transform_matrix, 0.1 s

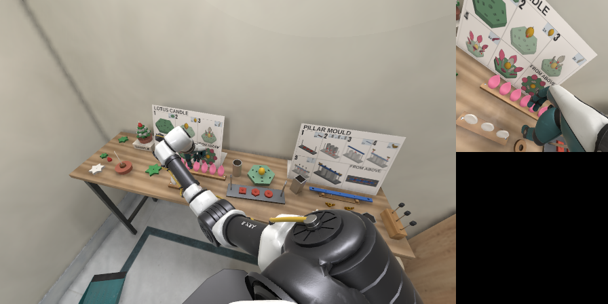R 576 -308 152, -6 9 -99, 50 -86 -11, 37, tips 15 21 124, 24 73 125, 6 73 125, -10 40 66, -22 39 59. Base. Head -42 42. Camera 55 -59 728, 55 -49 -67, -66 -75 0
matrix: 0.862 0.503 -0.064 0.576 0.507 -0.857 0.092 -0.308 -0.009 -0.112 -0.994 0.152; gripper: 0.037; thumb: 0.015 0.021 0.124; index: 0.024 0.073 0.125; middle: 0.006 0.073 0.125; ring: -0.010 0.040 0.066; little: -0.022 0.039 0.059
base: 0.000 0.000 0.000
head: -0.725 0.738

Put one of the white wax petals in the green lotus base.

matrix: 0.836 0.543 -0.074 0.600 0.548 -0.829 0.105 -0.262 -0.005 -0.129 -0.992 0.125; thumb: 0.015 0.020 0.124; middle: 0.006 0.072 0.124; little: -0.021 0.039 0.059
head: -0.722 0.738
